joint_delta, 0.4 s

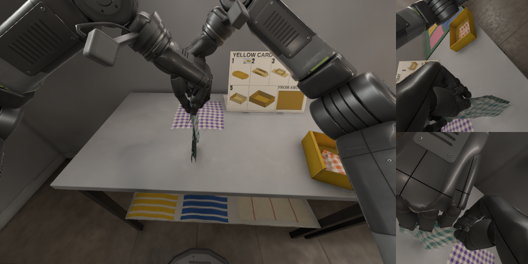R joints 112 11 -65 63 111 -89 -31, 524 38 1090, -1 0 -100, -3 100 0, 0, tips 15 40 124, 22 51 126, 5 50 125, -12 47 122, -28 49 109. L joints 117 33 -70 102 111 -77 -17, 436 26 1090, 20 1 -98, -2 100 0, 0, tips 14 -36 126, 23 -49 125, 4 -50 127, -13 -47 121, -27 -49 109. Torso joints 183. Base. Head 2 34. Camera 164 4 1270, 72 3 -69, 4 -100 -1

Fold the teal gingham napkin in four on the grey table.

R499503501501500499499500t504534481i497476488m500489494r500500500l500501500 L499498499500498501501501t503477492i497512495m501508496r500500500l500500500 E499500
